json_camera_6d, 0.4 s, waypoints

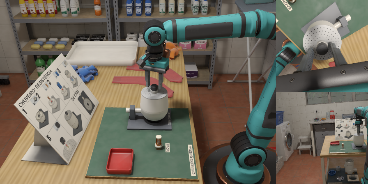R 67 -30 1204, 3 85 52, -90 -20 38, 44. Camera 805, -3 -85 -53
{"arm": {"position": [0.067, -0.030, 1.204], "rotation": [-0.427, 0.484, -0.763, -0.904, -0.200, 0.379], "gripper": 0.044}}

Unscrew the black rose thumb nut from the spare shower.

{"arm": {"position": [0.068, -0.025, 1.208], "rotation": [-0.686, 0.399, -0.608, -0.727, -0.340, 0.597], "gripper": 0.044}}
